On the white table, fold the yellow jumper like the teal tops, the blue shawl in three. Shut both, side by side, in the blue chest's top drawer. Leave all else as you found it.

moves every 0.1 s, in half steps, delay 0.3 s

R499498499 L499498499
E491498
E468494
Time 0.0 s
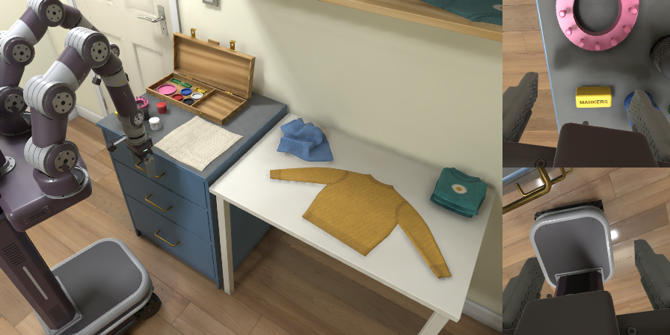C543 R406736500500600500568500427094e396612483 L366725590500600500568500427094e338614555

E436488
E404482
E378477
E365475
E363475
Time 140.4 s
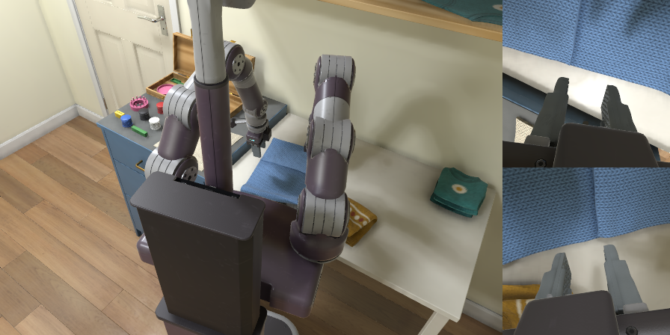C543 R561727494508598519537479591036e551610446 L512727514508598519463521409036e486612469

R474508431485500505500 L472506431486500507500
R477512440489500504500 L478510442489500504500
R482514453 L482514453
R483516457496500501500 L483516457496500501500
R483516457496500501500 L483516457496500501500
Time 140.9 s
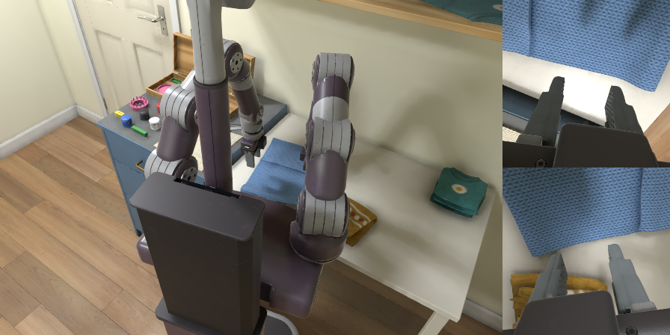C543 R554728478504600509538491592044e549608444 L505728499503600509463509408044e485609466

R483516457 L483516457496500501500
R482514462498500501500 L484516461
R489508474 L490508476498500501500
R497502491
hold
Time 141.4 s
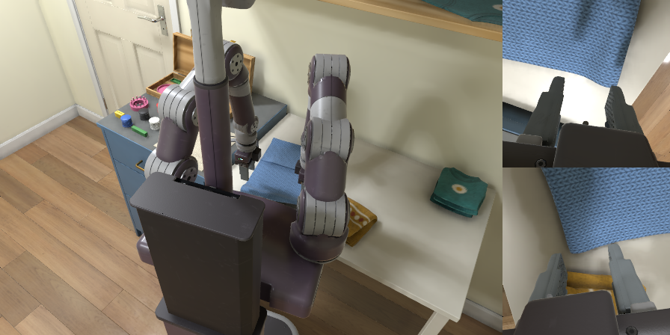C543 R550733467503600506538494592044e547609444 L500733487502600505462506408044e485610464

hold
hold
hold
R497526503500500500506 L500528483500500500506
R496552508 L500552470
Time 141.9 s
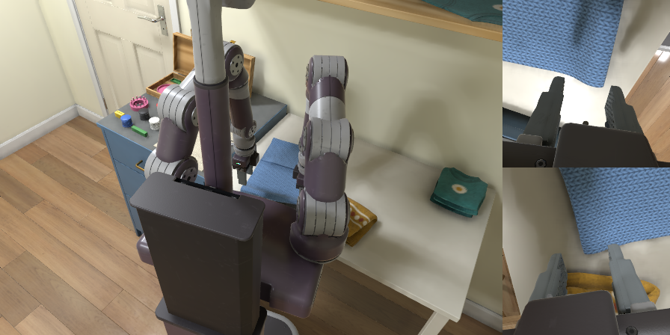C543 R549734465502600505538494592044e546609444 L499734486502600505462505407044e485610464

R498546507 L501546478
R499528503 L501528491
R497518499 L499520496
R499518496 L499520496
R499518498 L499522498
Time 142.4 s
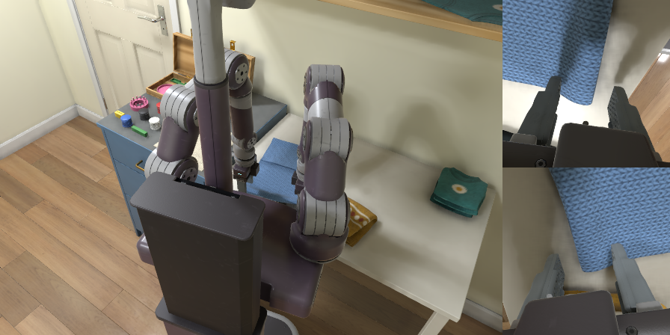C543 R548744467502600505538495592050e546618448 L499743482502600504462505407050e488618466

R500518500 L499520498
R500510500 L499510498
hold
hold
R501502502498500501491 L501504502500500500490
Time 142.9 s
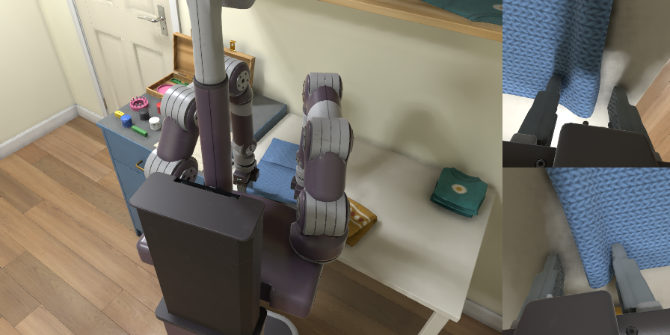C543 R548748467502600505538494592050e546622448 L499748481502600505462505407050e489622467

R501502504498500501483 L501504504500500500490
R502502506 L503504508500500500490
R503504503500500500492 L502504506500500500490
R504504505 L502504506500500500490
R503504503500500500490 L501504504498500501490
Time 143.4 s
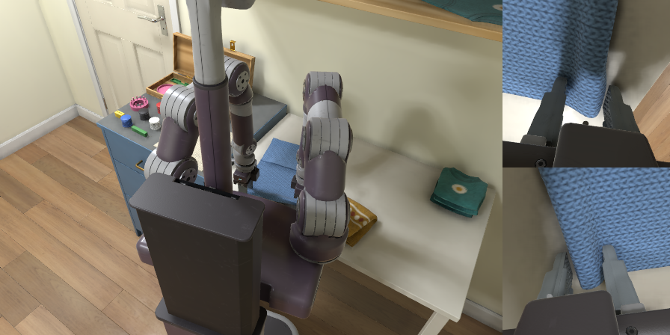C543 R549748468502600505538495593033e546622450 L500748482502600505462506408035e489623467

R504504505 L499504504498500501490
R504504505498502501491 L499504504499500503490
R503504508 L501506504
R502504506500500500493 L502506506500500500494
R503504508500500500493 L503506508500500500494
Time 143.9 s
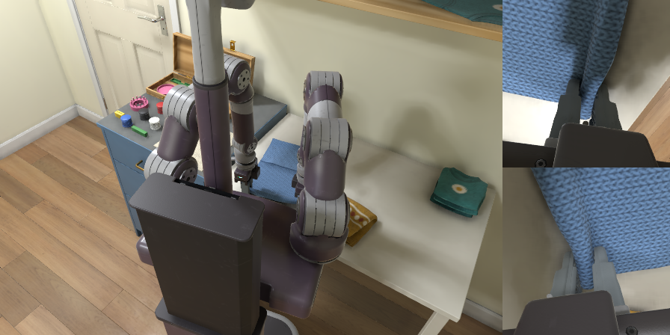C543 R549748469502600505538495592014e547622451 L500748484502600505462506408013e489623469

R503504508500500500493 L502506506498500501495
L499506504498500501495
L499506504500500500495
L501506502500500500495
hold
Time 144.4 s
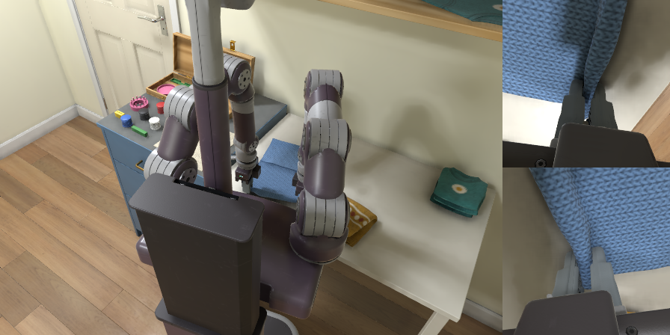C543 R550748470502600505538495592014e548622452 L501748485502600505462505408009e490623470

hold
R505494507 L503492508
R507482513e503496501 L505480513e503482508
R505474513498500501500 L505472515
R504470511 L505468513500500500500
R505470509 L504468511498500501500
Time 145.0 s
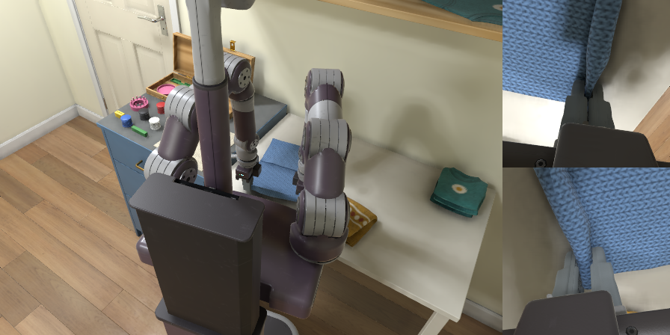C543 R551746472502600505538495592014e548621452 L502746487502600504462505408005e490621470

R505470509 L507466513
R504472511498500501500 L507468514
R505474513 L505470515
R508474516 L507470521498500501500
R509474520 L509470526
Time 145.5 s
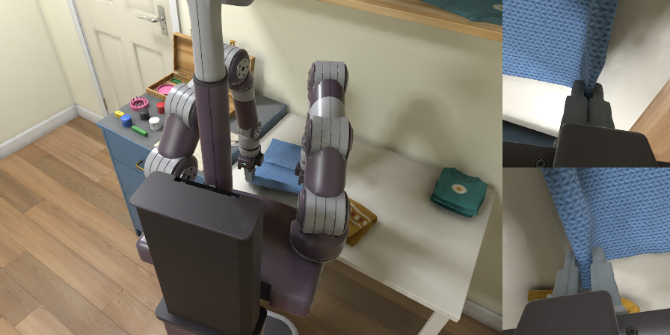C543 R552738475501600504538496593014e549615450 L503737491501600504462504407005e488614469

R508476523498500501500 L509472526
R508476523 L509472526
R510476522 L512472528
R510476524 L512472528498502501500
R510476522 L509472526
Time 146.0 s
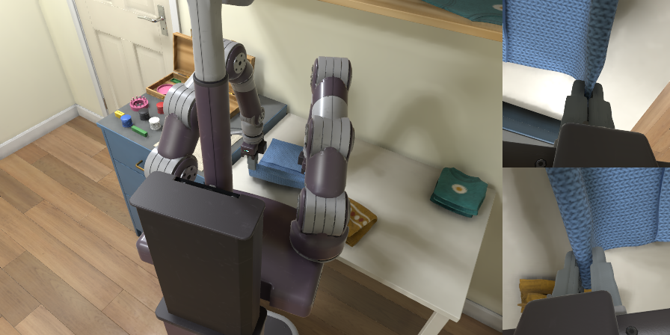C543 R554732481501600502538498593014e550612448 L506730498501600503462503407005e486611469

R510476524498502501500 L510474528
R512480528 L514476533
R513486531 L515482537498500501500
R514488533498500501500 L515484542
R513488531 L513484538498500501500
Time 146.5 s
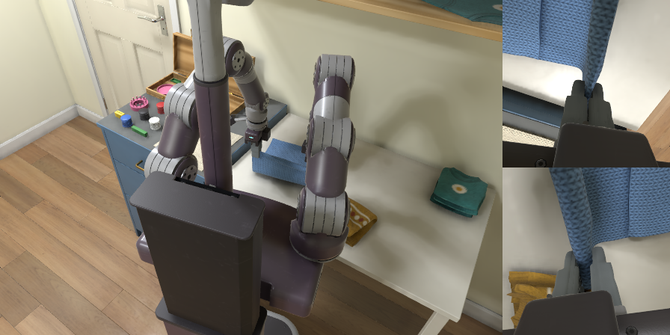C543 R557726488500600501538499592014e552611448 L510723507501600502462502408005e486610469

R508492518 L508488523
hold
hold
L499498498
hold
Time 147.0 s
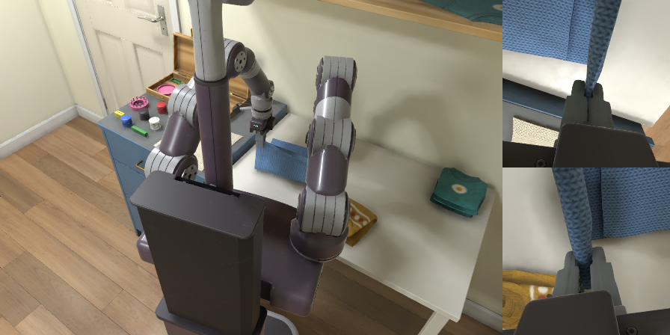C543 R560723495499600500538500592014e553613449 L513720514500600500462500408005e486613472

hold
hold
R499498498 B505500500
B516500500
B527499500
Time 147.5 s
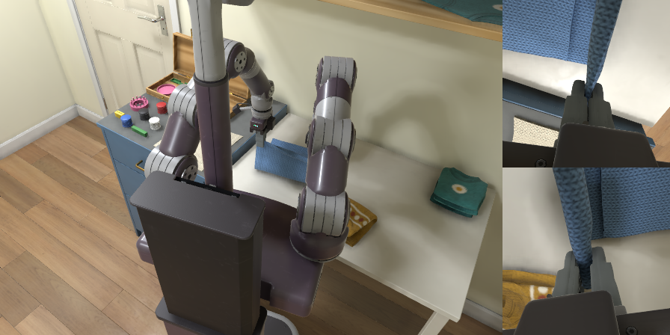C543 R560724495499600500538500592014e553613449 L513720515500600500462500408005e487613472

B531499500
B525499500
hold
hold
hold
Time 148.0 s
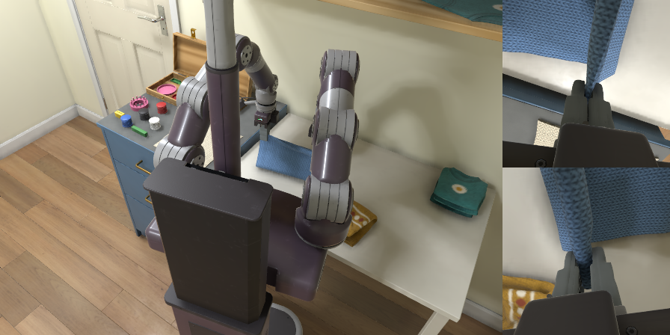C543 R565724507499600499538501592014e558613461 L518721527500600499462499408005e491613484

hold
hold
hold
hold
hold
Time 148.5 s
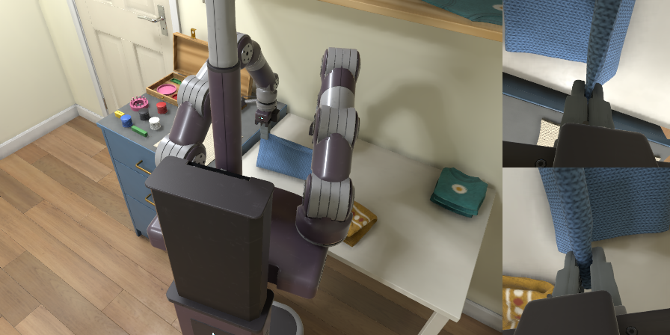C543 R564723506500600500538500592014e558613461 L517720526500600500462500408005e491613484

hold
hold
hold
R503508509e501518504 L504510511e502522506
R508516516 L508520523
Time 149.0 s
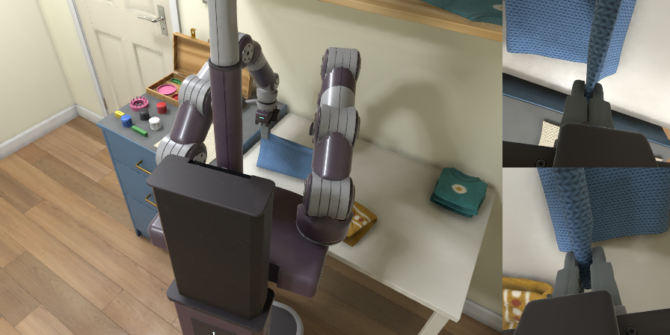C543 R564723506500600500538500592014e558613461 L517720526500600500462500408005e491613484

R509520520 L509524526
R510520522 L512522528
R509522520 L511524526
R507520519 L509524525
R505518515 L507522521
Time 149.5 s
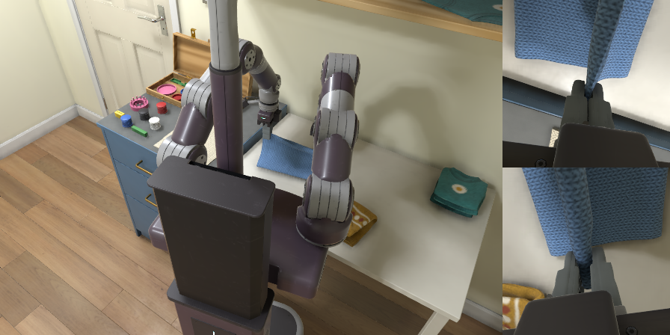C543 R566728511499600500538500592014e559619464 L520725532500600499462499408005e493620488

R506516511 L506520517
R506514511 L505520515
R503516509 L505520513
R504514511 L503520514
R505516509 L503520514
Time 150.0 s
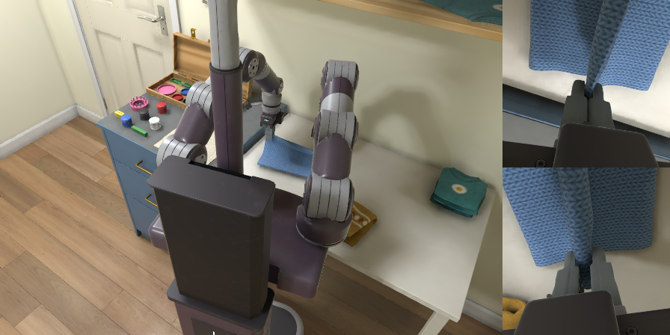C543 R568733515499600500538500592014e560625468 L522731538500600500462500408005e495629492

R505514509 L505520513
R505516509 L505520513
R506514511 L505520513
R505514509 L505518513
R501508504 L503510508
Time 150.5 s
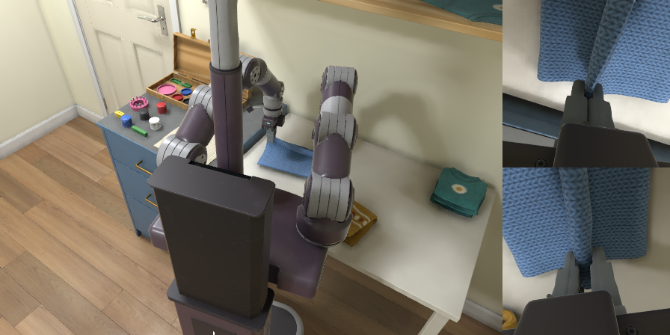C543 R569738519499600500538500592014e561631470 L524738542500600500462500408005e496636495

R500502500
hold
hold
R503502503 L501502504
R505506509499500498510 L503504508500500500510
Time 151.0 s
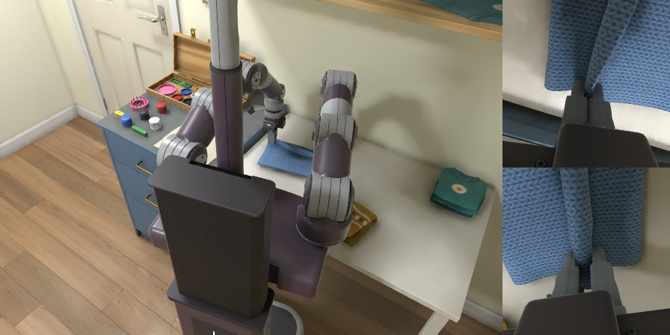C543 R570740520499600500538500592014e561633471 L525740544500600500462500408005e497640496

R505504509499500498504 L500504506500500500507
R502500506500500500518 L499500504500500500513
R501496504 L501498502
R502496506502500499520 L503496503
R505494515506500498500 L505494509504500499500
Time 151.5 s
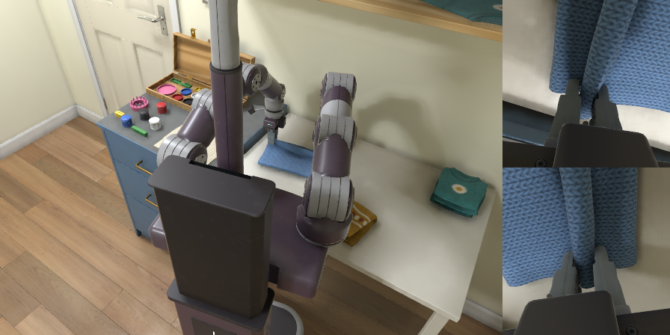C543 R571741522500600499538501592018e562636472 L525741545500600500462500408026e497642497

R509492526508500497500 L505490515508500497504
R512490530508500497500 L506488517509500497500
R512486528509500497500 L506486517509500497500
R508472516511500496500 L504474511511500496500
R503458508513500493500 L501458504513500495504
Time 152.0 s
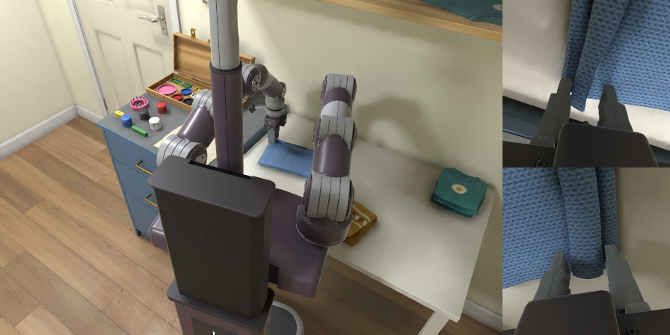C543 R573740528501600504538496592038e562637473 L527740549502600504462504408030e497642497

R501452502513500493500 L499450498513500495500
R500454500513500495500 L499454498511500496500
R500472500 L500472500508500497500
hold
hold
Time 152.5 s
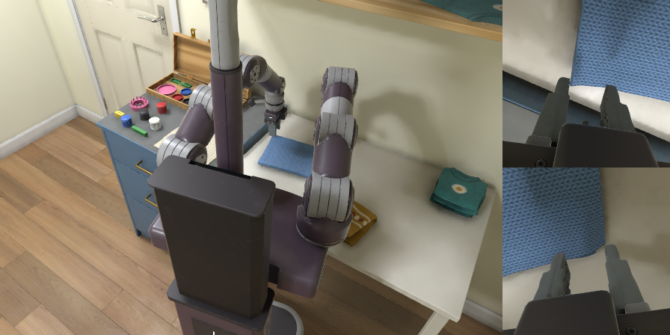C543 R574729531506598516538483591038e561628469 L527729551506599516462517409034e495631494

hold
hold
L470482475501500502500
L440468451501502502500
L430460444501502502500
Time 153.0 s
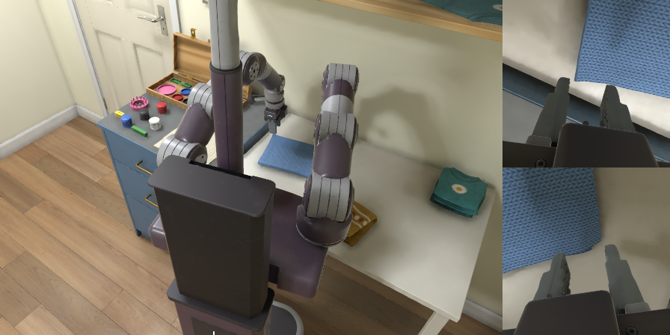C543 R575729531506599516538483591038e561627469 L527729551507598516462517409034e495630493

L427460443501502504500
L428464445499504504500
L430464444499504504500
L430464446499502504500
L426466445500502506500
